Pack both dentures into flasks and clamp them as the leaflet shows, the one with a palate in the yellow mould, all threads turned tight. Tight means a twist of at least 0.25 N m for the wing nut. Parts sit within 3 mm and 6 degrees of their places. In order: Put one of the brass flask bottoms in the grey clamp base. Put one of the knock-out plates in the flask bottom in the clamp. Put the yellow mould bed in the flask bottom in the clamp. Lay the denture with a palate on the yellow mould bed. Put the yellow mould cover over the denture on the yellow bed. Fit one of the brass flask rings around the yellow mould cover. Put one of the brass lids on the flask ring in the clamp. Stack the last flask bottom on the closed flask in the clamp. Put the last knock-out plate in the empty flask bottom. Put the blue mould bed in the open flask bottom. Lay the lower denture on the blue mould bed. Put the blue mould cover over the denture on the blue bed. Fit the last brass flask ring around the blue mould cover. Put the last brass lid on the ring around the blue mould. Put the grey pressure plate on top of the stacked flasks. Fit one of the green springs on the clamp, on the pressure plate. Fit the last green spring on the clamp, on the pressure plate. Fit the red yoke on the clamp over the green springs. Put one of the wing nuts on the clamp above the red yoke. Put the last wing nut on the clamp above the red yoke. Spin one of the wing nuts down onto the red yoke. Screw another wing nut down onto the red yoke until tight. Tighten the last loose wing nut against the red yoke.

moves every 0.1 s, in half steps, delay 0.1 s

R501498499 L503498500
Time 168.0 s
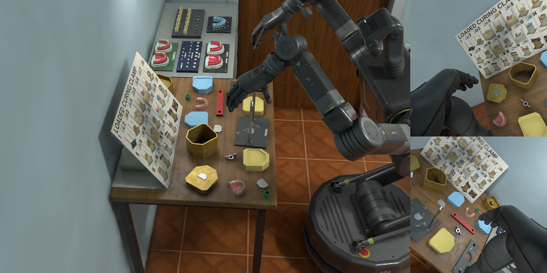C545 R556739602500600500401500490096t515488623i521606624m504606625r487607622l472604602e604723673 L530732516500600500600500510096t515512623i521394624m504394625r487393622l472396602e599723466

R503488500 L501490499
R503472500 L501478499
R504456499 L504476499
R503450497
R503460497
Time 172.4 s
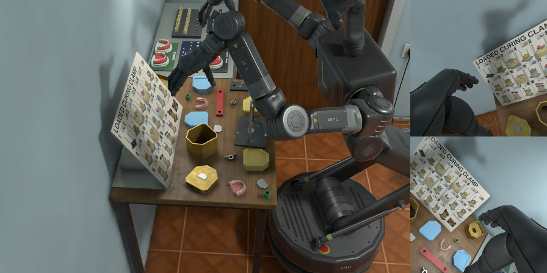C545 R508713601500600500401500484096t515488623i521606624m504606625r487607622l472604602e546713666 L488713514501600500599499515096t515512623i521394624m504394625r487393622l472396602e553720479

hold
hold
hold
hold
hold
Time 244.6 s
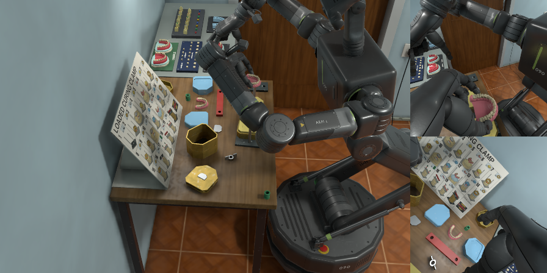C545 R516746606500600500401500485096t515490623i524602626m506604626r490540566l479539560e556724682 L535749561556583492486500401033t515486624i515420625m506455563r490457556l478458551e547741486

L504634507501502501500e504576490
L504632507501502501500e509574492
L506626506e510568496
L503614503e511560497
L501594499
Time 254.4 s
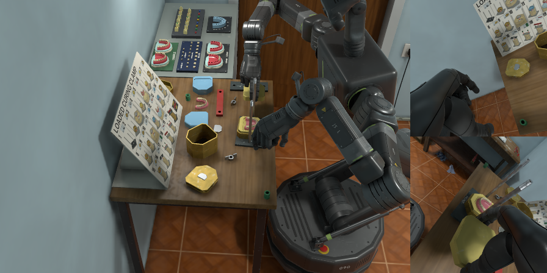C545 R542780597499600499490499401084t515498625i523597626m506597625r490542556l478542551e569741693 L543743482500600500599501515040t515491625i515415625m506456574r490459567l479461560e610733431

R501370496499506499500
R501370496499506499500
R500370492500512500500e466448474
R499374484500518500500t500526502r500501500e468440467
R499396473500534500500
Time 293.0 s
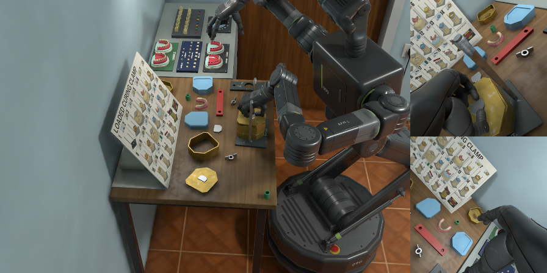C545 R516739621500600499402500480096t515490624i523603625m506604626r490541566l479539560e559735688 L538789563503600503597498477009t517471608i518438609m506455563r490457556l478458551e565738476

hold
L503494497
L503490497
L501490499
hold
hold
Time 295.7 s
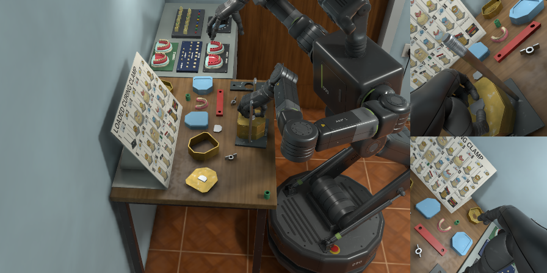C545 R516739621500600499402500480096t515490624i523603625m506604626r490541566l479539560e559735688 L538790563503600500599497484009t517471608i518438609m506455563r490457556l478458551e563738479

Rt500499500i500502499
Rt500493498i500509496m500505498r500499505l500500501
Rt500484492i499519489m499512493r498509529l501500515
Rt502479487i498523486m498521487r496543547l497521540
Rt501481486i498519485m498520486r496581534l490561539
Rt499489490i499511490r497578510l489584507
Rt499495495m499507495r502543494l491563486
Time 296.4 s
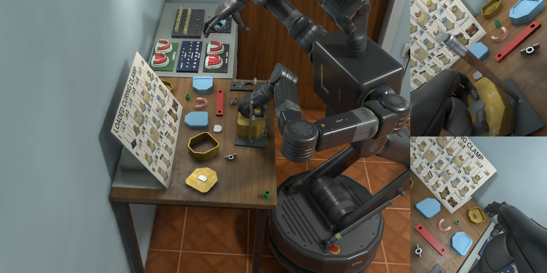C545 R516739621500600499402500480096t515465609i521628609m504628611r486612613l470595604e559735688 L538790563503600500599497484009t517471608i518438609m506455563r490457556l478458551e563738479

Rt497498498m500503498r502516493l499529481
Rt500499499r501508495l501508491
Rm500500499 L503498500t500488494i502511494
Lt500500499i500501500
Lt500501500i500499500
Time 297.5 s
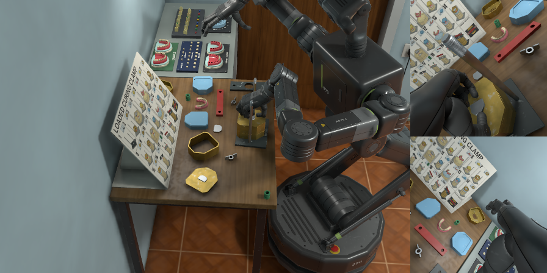C545 R516739621500600499402500480096t515464606i521630607m504630608r487631604l469624585e559735688 L538790563502600500599497484018t517477608i517430608m506456568r490459559l478459553e563738479

Lm500500505r500500504l500500503
R493504498500502500500t500505505i500494505m500495505r500495505l502495506 L503480497r500500502l500500502
R477518500500508500500t500511509i500489509m500489509r500489509l503490511 L503448497m500500502r500500502e504464499
R456536501500514500500t500512509i500488510m500488510r500488510l502489511 L503412497r500500502
R438550502500518503500t500510507i500488509m500488509r500488509l501491508 L501388496l501500501
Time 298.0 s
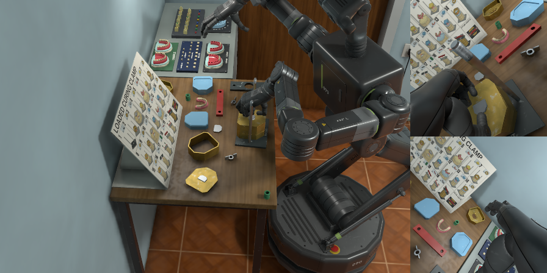C545 R513741621500600499401500483096t515470613i521622614m504623615r487623611l472616593e559735688 L538784563502600500599498484019t517477607i517429608m506457574r490459564l478460558e564732479

R429558502500520503500t501506504i500494504m500495504r500495504 L504376490500498500500r500501501
R424562502500522503500t500504502i500494503m500494503r500494504l500497502 L504370484
R422562500501522501500t500504502m500496502r500496502 L509380463500494500500l500501501e530434479
R422562500501524501500i500499500m500499500 L514404434500488500500
R424560499500524503500t500503501i500494503m500496502 L518434401500482500500
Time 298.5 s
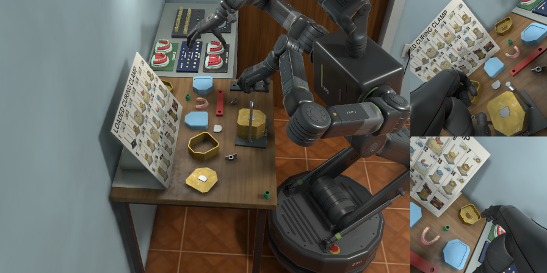C545 R494757622500600500400500501096t515481619i521612621m504612622r487613619l472609599e555736686 L539755558502600500599498487019t517477607i517429608m506457574r490460566l479461559e571717474

R424560499500522503500t500495497i500499501m500499501 L520464380501478501500
R425560500500522503500t500501500i500501499m500501500e472492477 L521486373499476501500
R422560503500522503500t500513504i500497500m500498500 L521494370499476501500
R422560503500522503500t501500500i500501500m500501500 L521492373499476501500
R424562502500524503500t500499500m500500501 L523494372500476500500
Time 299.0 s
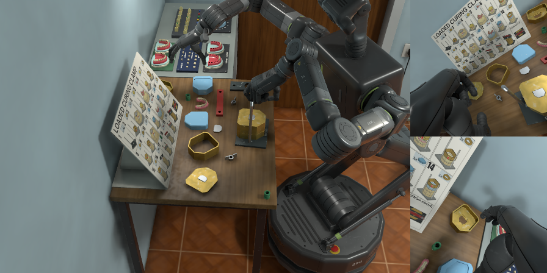C545 R474773623499600500402499520096t515487621i521608621m504611622r487612619l472609599e546735680 L543748528501600500600499506019t517477607i517429608m506457574r490460566l478461559e588719452

R424562502501524504500t500502501m500499501 L523494372500476500500
R422560500501522504500t500499500m500499500 L523494369499476501500
R425560500500522503500m500500499e451500450 L523492372499476501500e598522446
R429558502500522503500e474498467 L521492373499476501500e597520456
R441550502500518503500e460508453 L520492389499478501500
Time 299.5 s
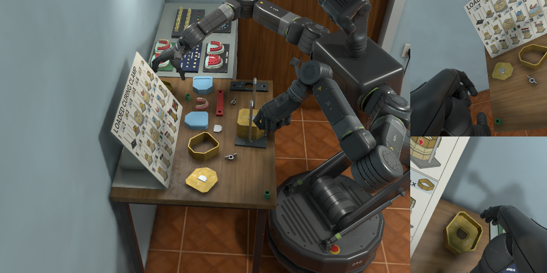C545 R455789623498600500408498539096t515483620i521611622m504611623r487612619l472609599e535735668 L548747496500600501596500527019t517477607i517429608m506457574r490460566l478461559e612726436

R460542499501512501500 L517494411499484501500
R479528498 L511496445499490499500
hold
hold
hold
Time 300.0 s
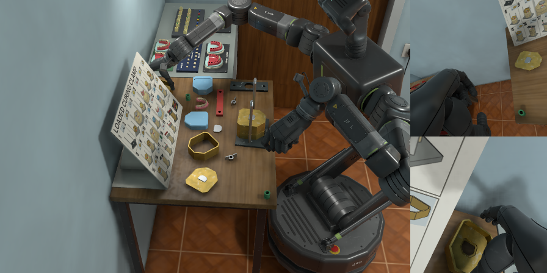C545 R447797624498600501411497545096t515483620i521611622m504611622r487612619l472609599e531737664 L551746480500600500593500537019t517477607i517429608m506457574r490460566l478461559e621729433

hold
hold
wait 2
L501500501
hold
hold
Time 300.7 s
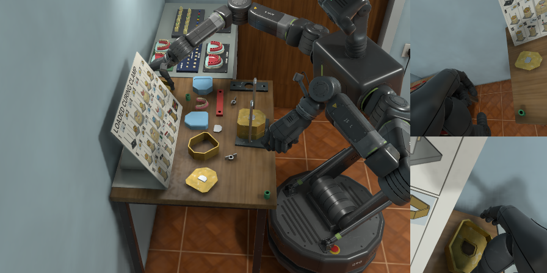C545 R448797624498600501411497545096t515483620i521611622m504611622r487612619l472609599e531737664 L550746480500600500593500537019t517477607i517429608m506457574r490460566l478461559e621729434

hold
R503512497500502500500
R503528497
R503536497
R500532500
R501518499
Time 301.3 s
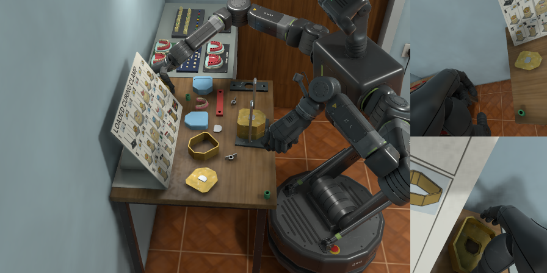C545 R448803623498600501411497546096t515483620i521611622m504611622r487612619l472609599e530740663 L550746480500600500593500537019t517477607i517429608m506457574r490460566l478461559e621729433

R503506500
hold
Rt500502501i500496502m500498501r500497502l500497502
Rt500508504i500491504m500493503r500492503l500493505
Rt500511504i500487503m500489503r500488503l500490506
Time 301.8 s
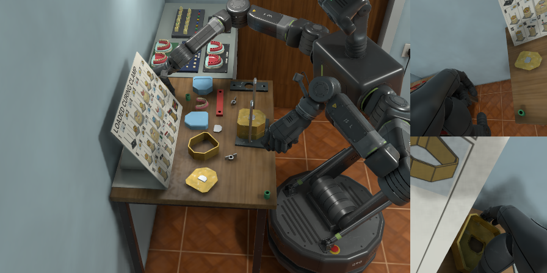C545 R448805623498600501411497546096t515483621i521609623m504610623r487611620l472607600e530740663 L550746480500600500593500537019t517477607i517429608m506457574r490460566l478461559e621729434

Rt500511503i500497501m500489502r500489501
Rt500499500i500502500m500494501r500495500l501494503
Rt500508502i500500501m500499500r500499500l500501500
Rt499523505i500488503m500495501r500496501
Rt500541505i499479505m500491501r500495501
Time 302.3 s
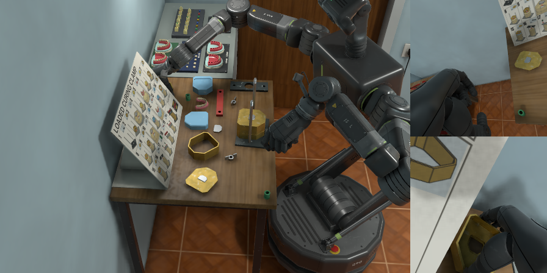C545 R448804623498600501411497546096t515485622i521607624m504603625r487602621l472599605e530740663 L550746480500600500593500537019t517477607i517429608m506457574r490460566l478461559e621729434

Rt500544504i499479504m500489501r501494501
Rm500488501
Ri500479504r501493501
Rt497539503i500478504m501487500r501492502
Rt496538502
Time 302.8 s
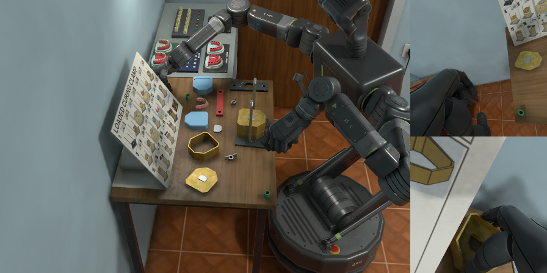C545 R448804623498600501411498546096t518492624i520606624m503603625r487603621l472600605e530740663 L550746480500600500593500537019t517477607i517429608m506457574r490460566l478461559e621729434

hold
R501498501
R501494501
R503482500
R503468500
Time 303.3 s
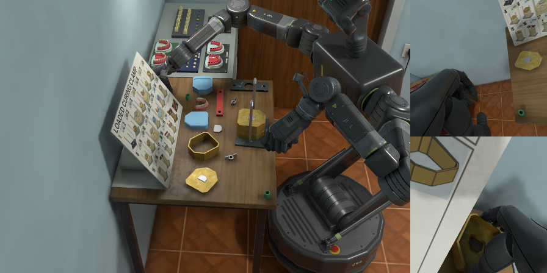C545 R448804623498600501411498546096t515492624i521605624m504603625r487603621l472600605e530740663 L550746480500600500593500537019t517477607i517429608m506457574r490460566l478461559e621729433

R509442494
R519420488499498501500e508472509
R530396479499496501500e511460509 L506498497
R540382472500494500500
R547378465t498538502r501493501
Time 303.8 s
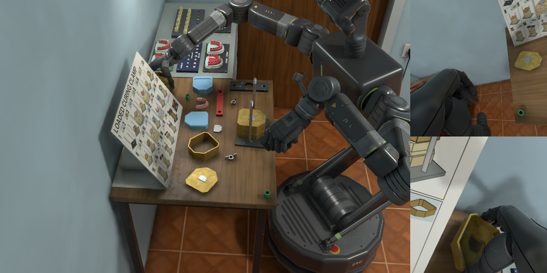C545 R451788621497600500411498545096t515492624i521604624m504603625r487603622l472600605e533733666 L550746480500600500593500537019t517477607i517429608m506457574r490460566l478461559e621728434

R551382464501494499500
R556386460500494500500
R564392454500492500500e507462496
R578412446500492500500e504464493
R591434436501490499500e500470489
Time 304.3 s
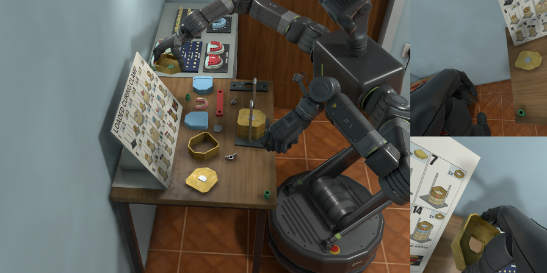C545 R465761611497600500408497540096t514492624i521604624m504603625r488604621l472600605e535725666 L550746480500600500593500537019t517477607i517429608m506457574r490460566l478461559e621729433

R600450428501490499500e499470487
R603460428500488500500e496468479
R603462428500488500500e493466473
R604462426500488500500t499537502m500486501r500492502e489464466
R604460426500490497500e495444458
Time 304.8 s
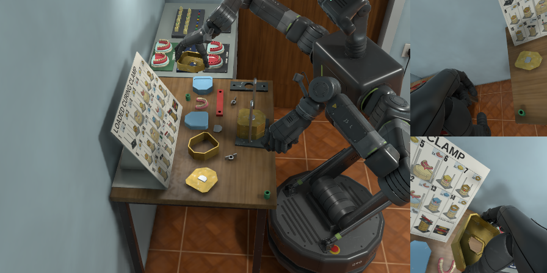C545 R490751594497600500405497531096t514492624i521604624m504603625r488604621l472600605e534717661 L550746480500600500593500537019t517477607i517429608m506457574r490460566l478461559e621729433

R604462426500490497500e508420453
R604462426499488499500e515416449
R604460426500488500500e515420444
R604462426500488497500e521420435
R603462428500490497500e522424428
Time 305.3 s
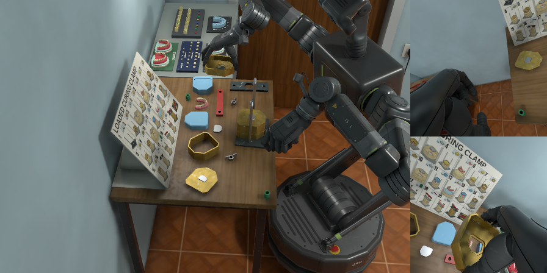C545 R515742576497600500402497521096t514491624i521604624m504603625r487603622l472600605e537698648 L551746480500600500593500537019t517477607i517429608m506457574r490460566l478461559e621729433

R600480431499490499500t500537503r501493501e516440428
R590512438500490500500e505460425
R568554453499492499500e494482433
R539592474e478508446
R516614490499498499500e467526454
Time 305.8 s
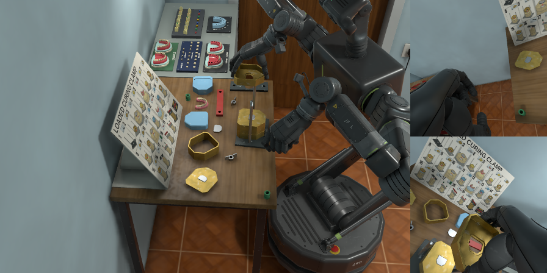C545 R536746561498600500401498514096t514491624i521604624m504603625r487603622l472600605e537689631 L551746479500600500593500537019t517477607i517429608m506457574r490460566l478461559e621729433

R509622497e462536450
R509616497e462538447
R507604499e465542450
R503582500e472536460
R503558503e481530471
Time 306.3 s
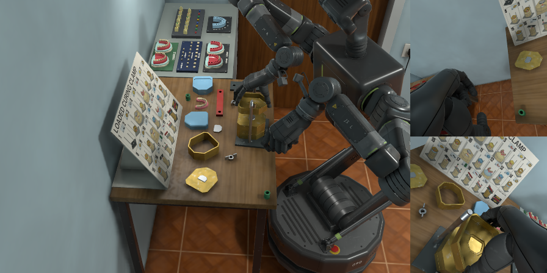C545 R538776559498600499401498513096t514491624i521604624m504603625r487603622l472600605e528699619 L551746480500600500593500537019t517477607i517429608m506457574r490460566l478461559e621729433

R501532504e489516486
hold
hold
R501494501t501537503i500480504m500487501r500494501
hold
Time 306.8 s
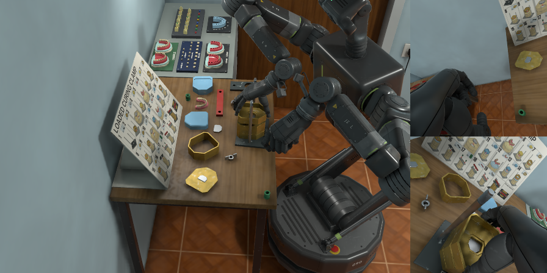C545 R538783560498600499401498513096t515491624i521604624m504603626r487603622l472600605e527701617 L551746480500600500593500537019t517477607i517429608m506457574r490460566l478461559e621729433

hold
hold
R500494503
R500494506
hold
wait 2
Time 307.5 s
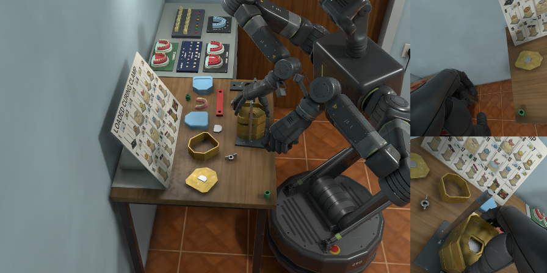C545 R538783560498600499401498513096t515491624i521604624m504603626r487603622l472600605e527702617 L551746480500600500593500537019t517477607i517429608m506457574r490460566l478461559e621729433

R501496501
R500498500504502501500
R500500500507506502500
R500502500
R501504501
R501504501t499536503i500479504r500493501
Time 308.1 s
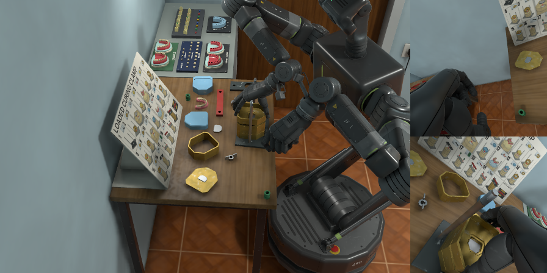C545 R538784560498600503401497516096t515491624i521604624m504603626r487603622l472600605e526702614 L551746480500600500593500537019t517477607i517429608m506457574r490460566l478461559e621729433

R503504503
hold
hold
hold
R501500501t499518503i500489502m500494500r500497501
Rt500501500i500499500m500500501r501500500
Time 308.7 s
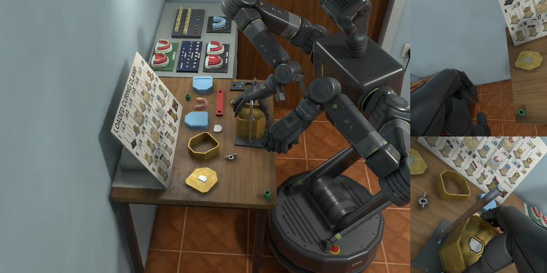C545 R538785560498600502401497516096t515490624i521604624m504603626r487603622l472600605e526703613 L551746480500600500593500537019t517477607i517429608m506457574r490460566l478461559e621729433

Rt500499500i500501500m500501500r500501500
R501500501t500499500m500502500r500502500l500502499
Rt500499499i500501500m500502499r500502500
Rt500499500i500501500m500503499r500503500l500503498
Rt501496498i500504498m500505498r500505498l500506496
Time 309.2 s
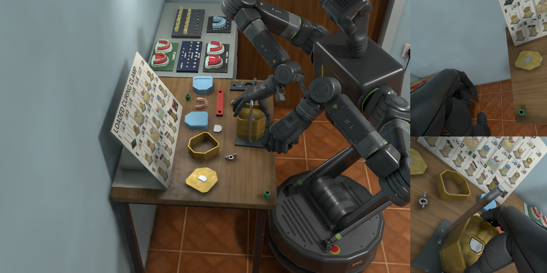C545 R538785560497600502401497516096t515485622i521608623m504606625r487606622l472601604e526703613 L551746480500600500593500537019t517477607i517429608m506457574r490460566l478461559e621729433

Rt501497498l500507496
Ri501504498l499508495
Rt500501500
Ri501504497
Ri501503497
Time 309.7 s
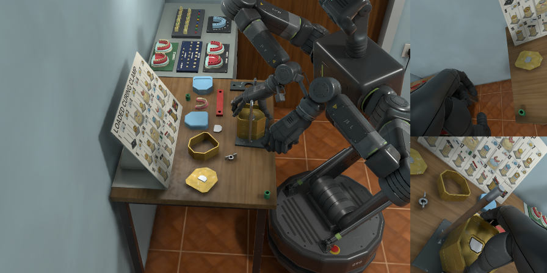C545 R538785560497600502401497516096t515484621i521611622m504610624r487610620l472608600e526703613 L551746480500600500593500537019t517477607i517429608m506457574r490460566l478461559e621729433

hold
Ri500499499
R500484503i499498501l500501499
R500458503i499497502
R501428501
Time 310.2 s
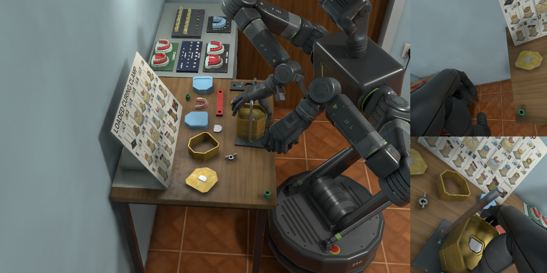C545 R538782560498600503401497516096t515484621i521611621m504610624r487610620l472606601e527701615 L551746480500600500593500537019t517477607i517429608m506457574r490460566l478461559e621729433

R503404503l499503498e533452543
R503392503
R501388501
R501394501l500502499
R500402503
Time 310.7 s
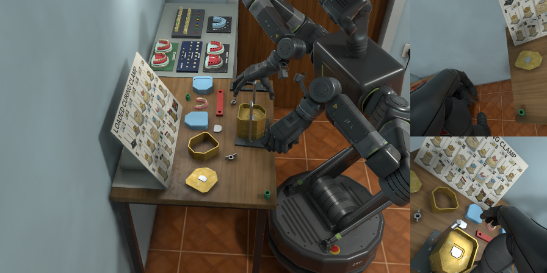C545 R538757560497600502401497516096t515484621i521609622m504610624r487610620l471608600e535691625 L551746480500600500593500537019t517477607i517429608m506457574r490460566l478461559e621729433

R500430503
R503464503l500499500
hold
R501498501
hold
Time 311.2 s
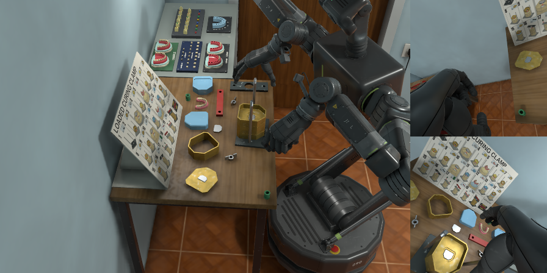C545 R538748560498600503401497516096t515484621i521609622m504610624r487610620l472608599e538688628 L551746480500600500593500537019t517477607i517429608m506457574r490460566l478461559e621729433

hold
R503488503e497498500 L503486503500500503500e496500501
R504470504499500501500e490494498 L504468504e493496504
R504454504e487486498 L504452504e490484507
R504444504499500501500e487480498 L504442504e489474511
R503438503e490478498 L503438503e487470513
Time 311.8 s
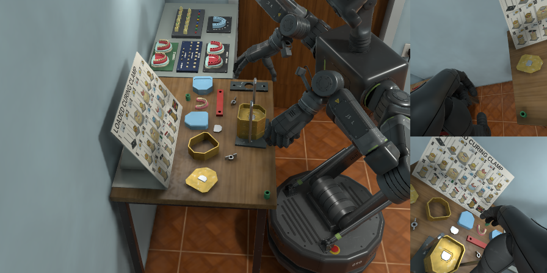C545 R538739560497600502401496516096t515484621i521609622m504610624r487610620l472608599e536686628 L551738480499600500593501537019t517477607i517429608m506457574r490460566l478461559e619726435

R500442503e493476498 L501442501e491468511
R499450501e496474499 L499450501e496466510
R499456501e496474499 L499456501e497468508
R499456501e494478497 L499456501e496470510
R499458501e492482494 L499458501e493474510
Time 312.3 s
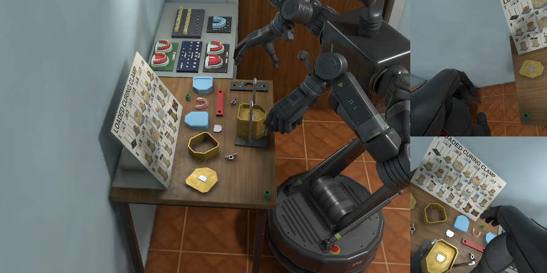C545 R538726560497600502401496516096t515484621i521609622m504610624r487610620l472608599e534679628 L551725480499600500593501537019t517477607i517429608m506457574r490460566l478461559e618718437

R499466501501500499500e487488493 L500466503e494480508
Re486502491 L499482501499500499500e494494508
Le493504504
hold
hold
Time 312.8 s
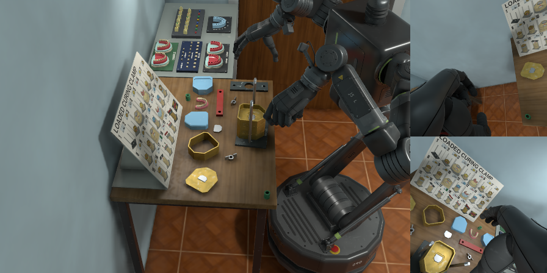C545 R538723560498600503401497516096t515484621i521609622m504610624r487610620l472608599e532679626 L550721480500600500593500536019t517477607i517429608m506457574r490460566l478461559e616716439

hold
hold
Rl500500501
Rt500501501i499499501m500491501r500498501
Rt500502501i497498501m500464495r500478501l501489505
Rt500503502i495497502m501443475r501442485l504460506
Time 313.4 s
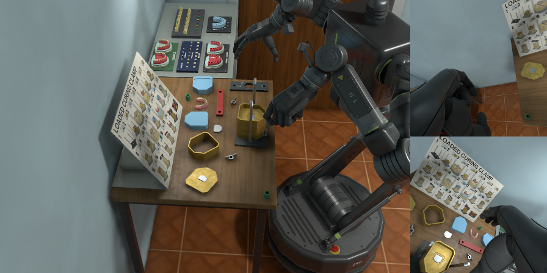C545 R538722560497600503401497516096t515484621i520609622m504604624r487609620l472608600e532679626 L550721480500600500593500536019t517477607i517429608m506457574r490460566l478461559e616716439

Rt500503502m502449457r503436459l507436484
Ri497498501m503471458r503458447l506446458
hold
Rl500497476
Rm500499497r500500496l500500492
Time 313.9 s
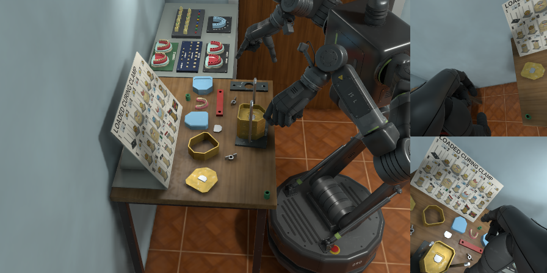C545 R538722560497600503401497516072t515488623i515606624m506544576r490540569l479538566e532679626 L550721480500600500593500536019t517477607i517429608m506457574r490460566l478461559e616716439

Rt500506502i500493502l501500495
R497508503500488500500t500512502i500488502r500500499l501500497e498504516
R490524504497474500500t500515500i500484498e495518532
R484540507497460500500i500488495e489536552
R481550510497450500500t500508494i500489488e489552564
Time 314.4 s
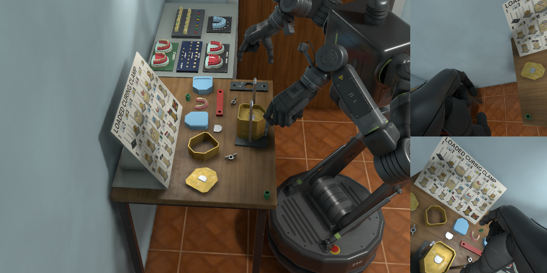C545 R536726560497600502400497504050t515502625i515590624m506543574r490540566l479539560e531682632 L551721480500600500593500537019t517477607i517429608m506457574r490460566l478461559e616716439

R479554510499444499500t500509489i501490485e492560575
R477556508499442499500t501511484i500496492
R477556508499442499500t500505491i501497494
R477556508497444500500t500504493i500499497
R477556508497444500500t499502501i500497499m500500499
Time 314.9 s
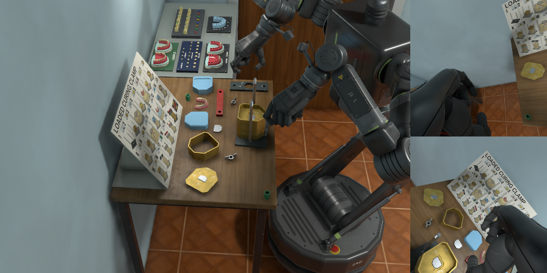C545 R531740561498600500410498457031t516514610i516579609m506543574r490540566l479539560e531698650 L550721480500600500593500537019t517477607i517429608m506457574r490460566l478461559e616716439

R477556508497442497500t500499499i500500499m501500500
R479556507497442497500t500500499
R479556507499444499500
R479558507499444499500t500501498 L503498500
R477560505500442497500m499500500e514528526
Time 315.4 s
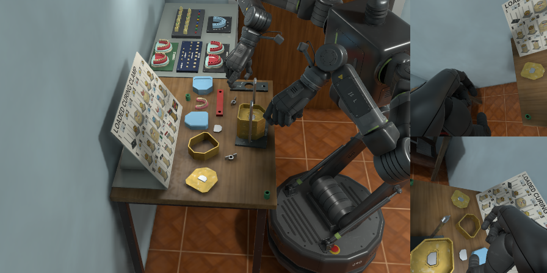C545 R525754563501600498441499420030t516516608i516578607m507543574r490540566l479539560e536711663 L550721480500600499593500537019t517477607i517429608m506457574r490460566l478461559e616716439

R477560505500442497500
R477558505500444500500
R476566507500454500500
R473574507499470501500
R470580507499484501500
